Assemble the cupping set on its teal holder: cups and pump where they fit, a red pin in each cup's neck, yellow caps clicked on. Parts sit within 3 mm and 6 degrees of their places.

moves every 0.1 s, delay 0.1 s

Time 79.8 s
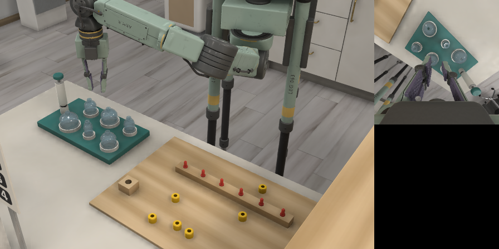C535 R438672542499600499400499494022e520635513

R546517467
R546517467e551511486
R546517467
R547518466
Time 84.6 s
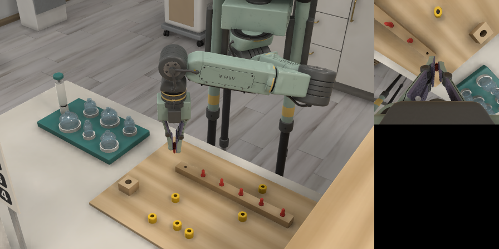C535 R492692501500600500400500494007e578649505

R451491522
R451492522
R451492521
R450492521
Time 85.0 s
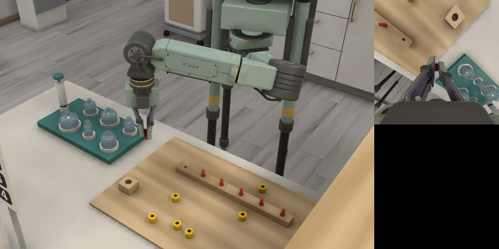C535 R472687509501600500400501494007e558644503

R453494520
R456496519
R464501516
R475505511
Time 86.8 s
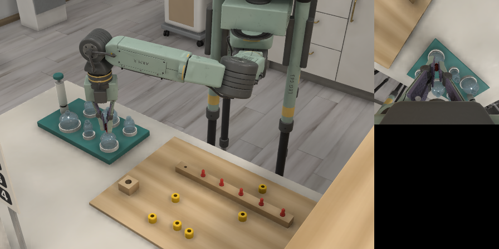C535 R443692522500600500400500494007e531644505

hold
hold
hold
R500499500500500500514
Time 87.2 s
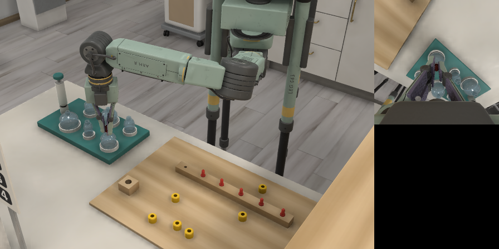C535 R443693522500600500400500494007e531644505

hold
hold
hold
hold
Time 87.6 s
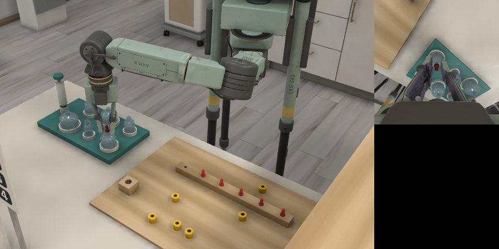C535 R443693522500600500400500494021e531644505

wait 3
R500492500
R501482500
R506470497
R514465493
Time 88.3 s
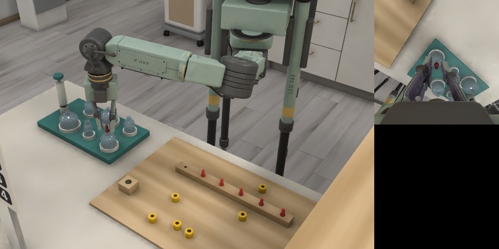C535 R443691522500600500400500494021e531643505

R529471485
R542485480
R549500475
R550509475
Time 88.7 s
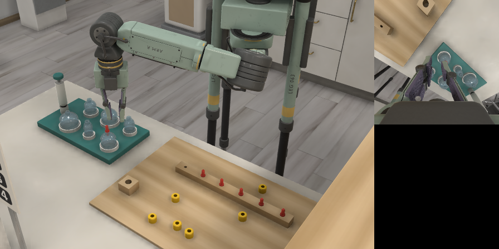C535 R454679517500600500400500494021e541639505

R551514475
R550515475
R550516475500500499500e549512503
R549515475
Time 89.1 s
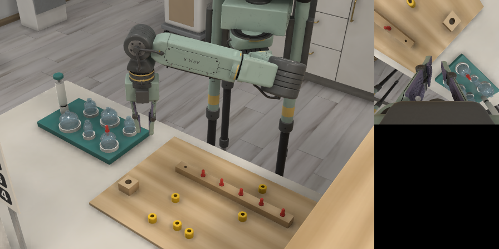C535 R472682508499600500400499494021e563644504

R550515475
R550516475e546513511
R549517476e545502517
R546518478e541500519
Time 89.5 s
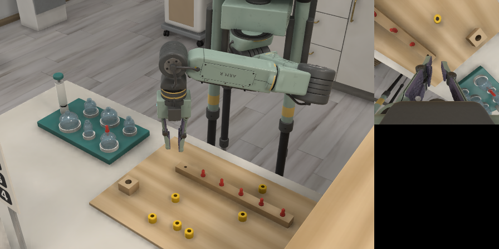C535 R492689498500600500400500494021e582649507

R536517483e530505514
R525517488
R514514492
R506511497
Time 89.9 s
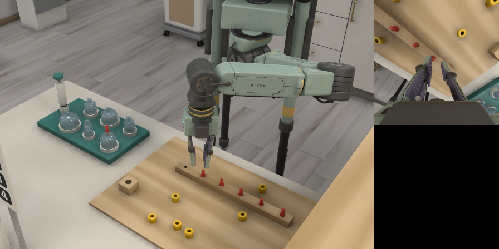C535 R510697489500600500400500494021e596651513

hold
R500502500
hold
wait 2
R500504500
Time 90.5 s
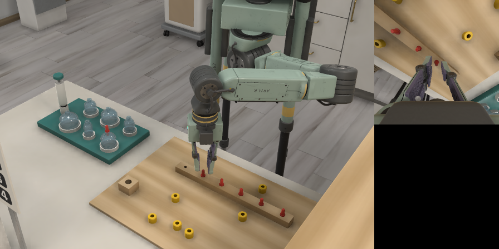C535 R511700488500600500400500494021e597653513

R500508500
R500511501
R500512501
R500511500
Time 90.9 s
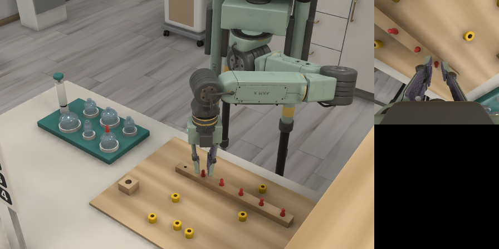C535 R511702488500600500400500494021e597654513

R500508499
R500504500
hold
hold
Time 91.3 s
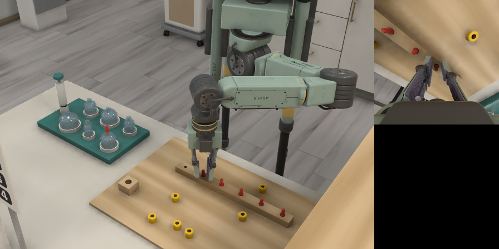C535 R511706488500600500400500494021e598656512

R500500500500500500486
hold
hold
hold
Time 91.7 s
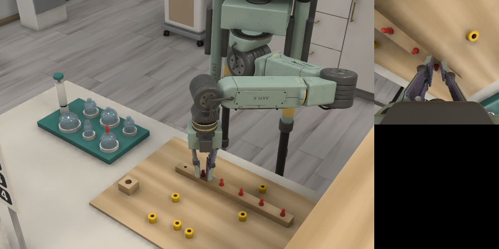C535 R511706488500600500400500494017e598656512

hold
hold
R500500500500500500497
hold
hold
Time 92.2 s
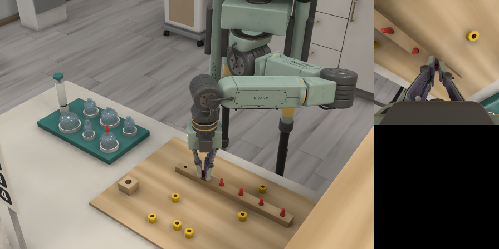C535 R511706488500600500400500494007e598656513

hold
hold
R500491500
R500481500
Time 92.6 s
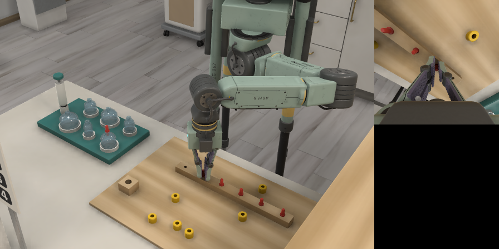C535 R511706488500600500400500494007e598656513

R497469503
R491462508
R480463518
R471470528
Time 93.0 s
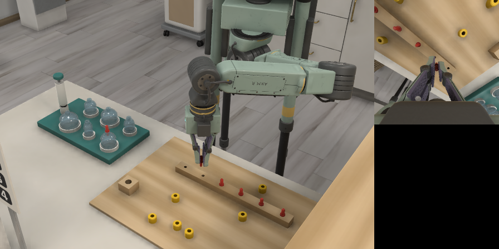C535 R509692490500600500400500494007e596650513

R463480534
R459488538
R457495538
R456497537
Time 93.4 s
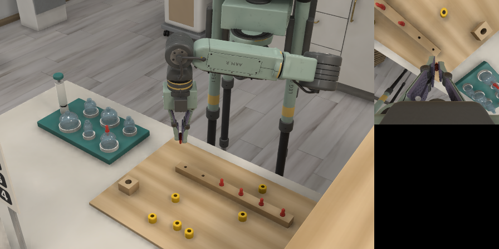C535 R494685504501600500400501494007e584642510

R455498534
R454498532e452495491
R451498529e447503490
R450498526e445502494
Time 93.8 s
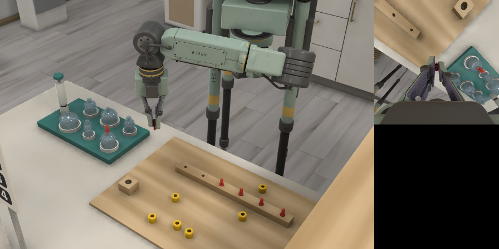C535 R475684518501600500400501494007e566638507

R448498524
R448498520
R445498518
R445499514
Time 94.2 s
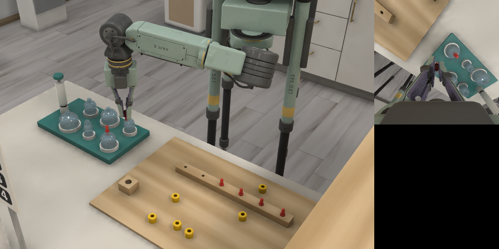C535 R454683528501600500400501494007e543637506

R446500513
R449502512
R459505510
R469507507
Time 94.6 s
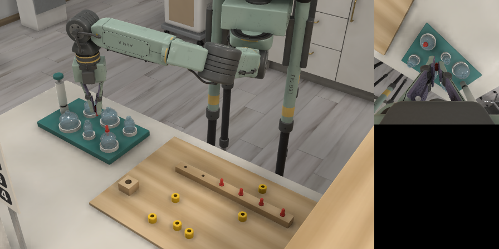C535 R433683534501600500400501494007e521637511

R483509503
R493509500
R499506499
hold
